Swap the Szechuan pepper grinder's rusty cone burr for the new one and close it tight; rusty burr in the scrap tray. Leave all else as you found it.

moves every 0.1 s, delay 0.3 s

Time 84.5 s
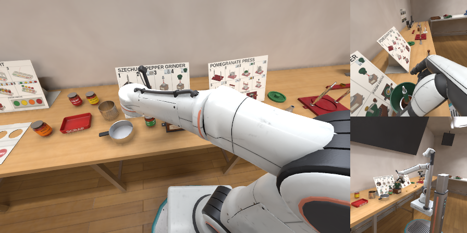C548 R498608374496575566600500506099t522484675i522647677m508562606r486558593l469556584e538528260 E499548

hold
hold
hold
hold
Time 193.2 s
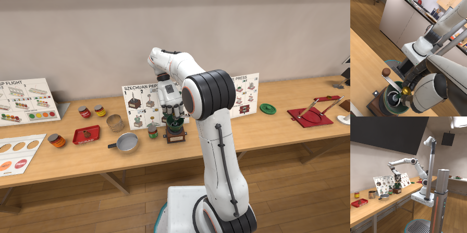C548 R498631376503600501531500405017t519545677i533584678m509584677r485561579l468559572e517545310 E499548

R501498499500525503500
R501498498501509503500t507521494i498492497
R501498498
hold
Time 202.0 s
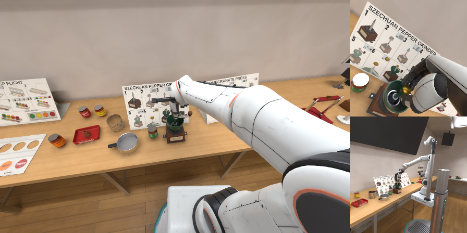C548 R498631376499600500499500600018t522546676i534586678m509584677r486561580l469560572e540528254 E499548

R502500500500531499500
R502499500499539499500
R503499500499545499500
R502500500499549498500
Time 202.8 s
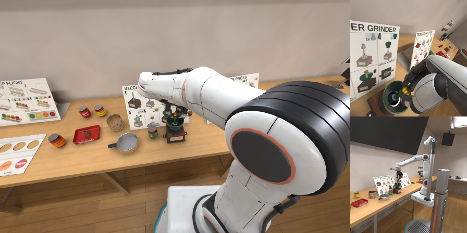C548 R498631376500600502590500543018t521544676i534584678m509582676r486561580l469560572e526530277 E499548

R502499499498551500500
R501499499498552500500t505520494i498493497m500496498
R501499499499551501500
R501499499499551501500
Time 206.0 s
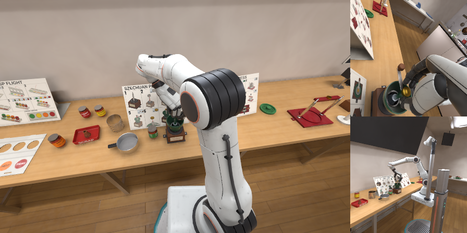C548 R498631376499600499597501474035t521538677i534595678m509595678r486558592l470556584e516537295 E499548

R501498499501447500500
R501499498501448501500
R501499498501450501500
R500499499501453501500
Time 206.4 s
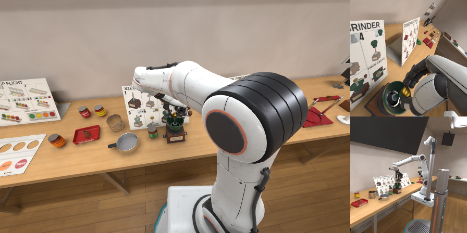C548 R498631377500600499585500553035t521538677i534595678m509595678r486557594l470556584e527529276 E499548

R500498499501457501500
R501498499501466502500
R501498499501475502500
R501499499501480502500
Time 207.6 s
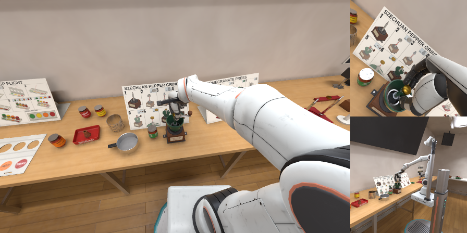C548 R498631376501600499468501595035t521538677i534595678m509595678r486557594l470556584e539528255 E499548

R501499500500481502500
R500499500500478501500
R500499500500476501500
R500498501500476502500
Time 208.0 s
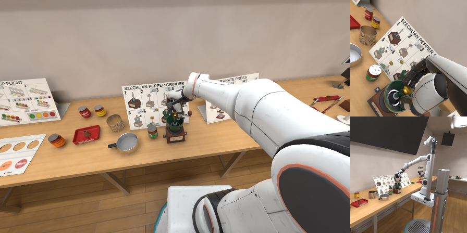C548 R498631376501600499447501585035t521538677i534595678m509595678r486557594l470556584e538528257 E499548

R500499501500475502500
R500499500500470501500
R501499500499464501500
R501499501499459501500
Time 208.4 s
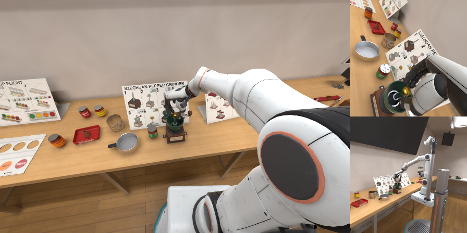C548 R498631376501600500420500560035t521538677i534595678m509595678r486557594l470556584e536528264 E499548

R500500501499454501500
R500500500498451501500
R500500500498448500500
R500500500498455500500
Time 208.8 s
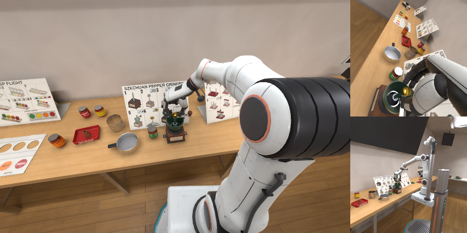C548 R498631376501600502400501507035t521538677i534595678m509595678r486557594l470556584e536529279 E499548

R500500500497475500500
R500500500
hold
hold
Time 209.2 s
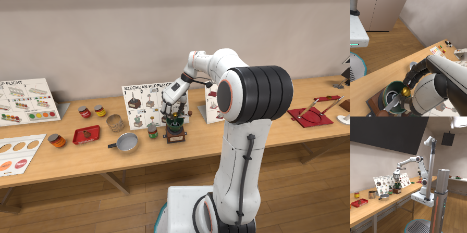C548 R498631376500600501419500441035t521538677i534595678m509595678r486557594l470556584e533537301 E499548

Rt500504500i500494500m500495500
Rt500510500i500489500m500490500
Rt500511500i500487500m500488500
Rt500499500i500493500m500494500
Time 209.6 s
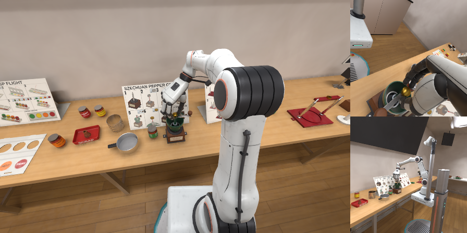C548 R497631376500600500419500441033t521539677i534593678m509594678r486557594l470556584e532538302 E499548

R500500499t500502499i499498499m500499499
R501500499500503499500t501515496i498493497m500495497r500500498l500500499
R501500500500521499500t502529491i497488495m500489495r500500496l501500496
R501499500501540500500t504536487i497483494m499485493r500500496
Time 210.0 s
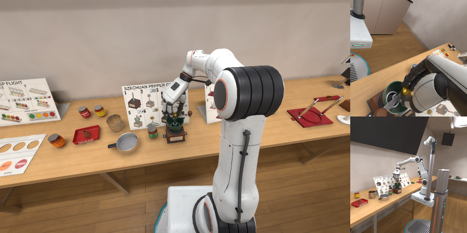C548 R497631376500600499419500441022t521541677i534584679m509585679r486557594l470556584e532538302 E499548

R501499499501549500500r500500496l501501496
R500499499501551500500m499485493r500500496l501501496
R500498499502547500500r500500496
R500498499503543500500r500501496l500501497
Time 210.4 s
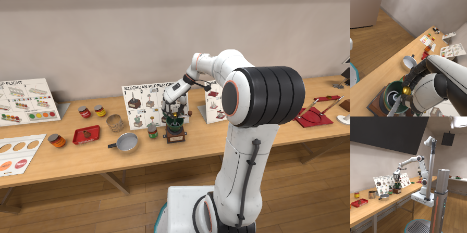C548 R498631377501600498401501487016t520546676i534583678m508584677r486557589l470556580e535533290 E499548

R500499499503538500500i496484494r500501496l500501497
R501499499502532500500
R501499499502528500500t507533488r499501497l500501497
R501499499502527499500
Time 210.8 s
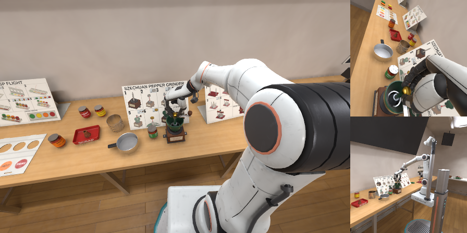C548 R498631377500600498414501550016t519546676i534582678m508584677r487557584l470558576e536528271 E499548

R501499499501523498500t508533488r499502498l500501498
R501499499501519499500
R501500499501518499500
R501500499500518499500r500502499
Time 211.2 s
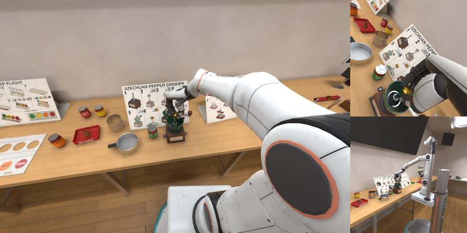C548 R498631377499600499440501580016t519546676i534583678m508584677r486558581l469559573e537528260 E499548

R501500499500518499500
R501500499500517499500
R501500499500517498500
R501500499500518498500
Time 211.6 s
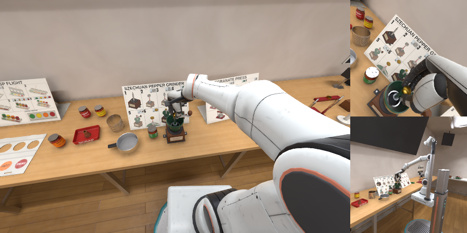C548 R498631377499600499464500593016t520546676i534583678m508584677r486561580l469559572e538528255 E499548

R501500499500518499500
R502500499500518499500
R502500499500518499500i496482493
R501500499500522499500
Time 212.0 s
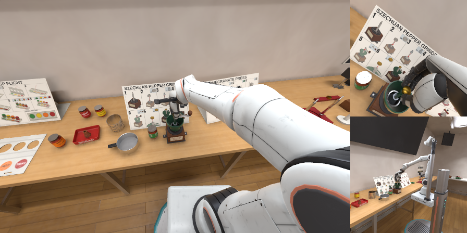C548 R498631377499600500490500599016t520546676i534583678m508584677r486561580l469559572e539528254 E499548

R502500500499527499500
R502500500499531498500
R502499500499536498500m500487495
R502499500500543499500
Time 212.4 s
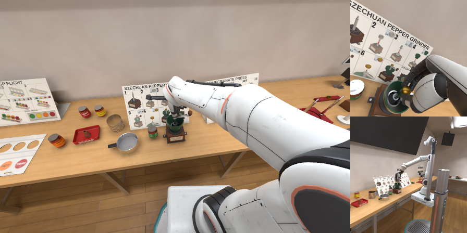C548 R498631376498600500523500597016t521546676i535584678m508583677r486561580l469559572e539528257 E499548

R502499500499549499500
R501499500499550499500
R501499500498545499500
R501499500498536500500
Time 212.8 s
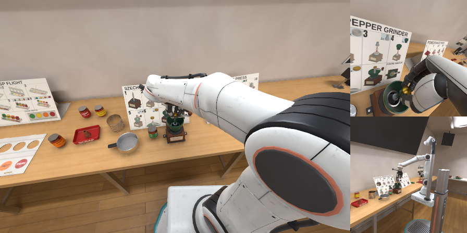C548 R498631376499600501576500565016t522545677i535583678m509583677r486561580l469559572e531528271 E499548

R502499500498529500500
R502499499499525500500
R502499499499525500500
R502499499499525501500
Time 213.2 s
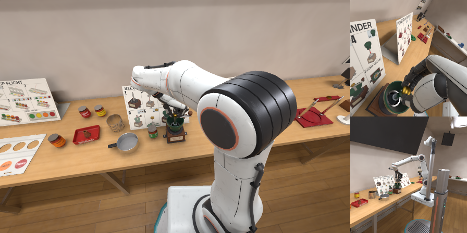C548 R498631376500600501599500513016t520545676i534583678m509583678r486561580l469559572e521533285 E499548

R502499499499525501500
R501499499499525501500t510533487m499487493
R501499499499526501500
R501499498499526501500t513533488m499486493
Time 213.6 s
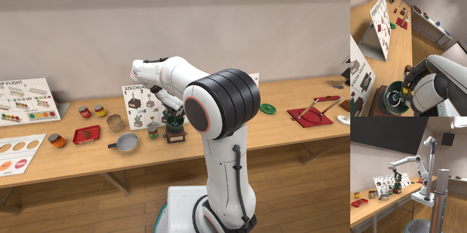C548 R498631376501600502597500476016t518546676i534582678m509584678r486561580l469559572e516537294 E499548

R501498498499521502500
R501498498499511502500
hold
Rt515533488
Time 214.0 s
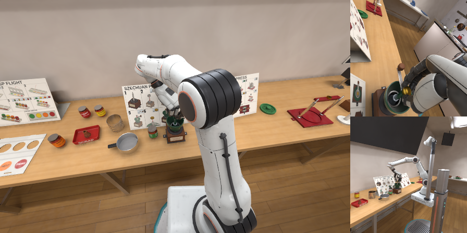C548 R498631376502600501584499446015t517546676i535582678m509584677r486561580l469559572e515540301 E499548

hold
Rt509519495i497491497m499492497
Rt500502500i500499500m500499500
Rt500499500i500501500m500501500
Rt500499500i500502500m500502500
Rt501499499i500502499m500502499
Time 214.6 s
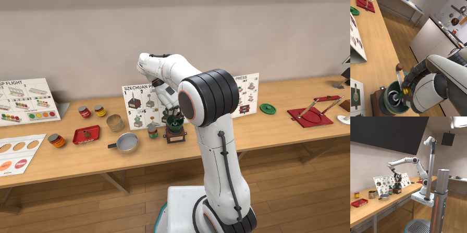C548 R498631376501600501581500442017t516545676i535582678m509585678r486561580l469559572e515541303 E499548

Rt500499499i500502499m500503499
Rt502494500i500509500m500508500r500498503l501498503
Rt504488500i499516500m500512501r500499505l501497508
Rt504492501r500496507l500499506
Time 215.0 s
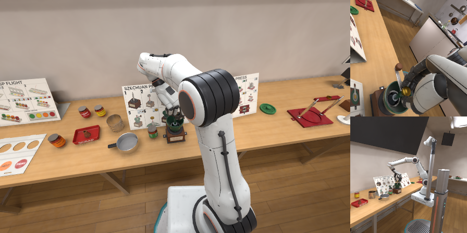C548 R498631376500600500581500441023t516542676i535586678m509587677r486561580l469559572e515541303 E499548

Rt503497500i499506500r500498508l500499503
Ri499500500r500499507l500500502
Rl500500502
R501494499r500500503l500501504
